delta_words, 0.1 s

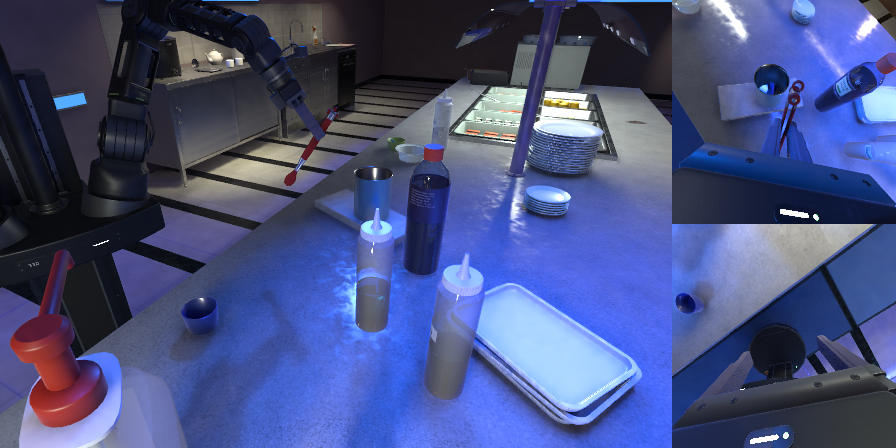R -603 300 522, 1 100 0, -75 0 -66, 110. L -46 280 969, 54 84 7, 26 -9 -96, 12. Camera 577, 0 49 87, 100 0 0

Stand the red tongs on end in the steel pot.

R right 0 L right 50 up 12 away 25 tipaway 3 cw 3 tipright 9 close 11
